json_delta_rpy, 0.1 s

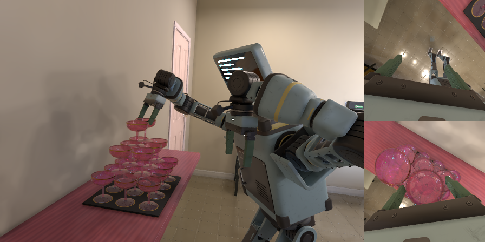R 564 -121 306, 41 14 -90, 34 -94 1, 101. L 325 317 272, 0 0 -100, 0 -100 0, 110. Base. Camera 641 947 465, -22 -96 -14, -98 21 6

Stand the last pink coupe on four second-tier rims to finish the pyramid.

{"right": {"position": {"x": -4.7, "y": -1.8, "z": 5.0}}}
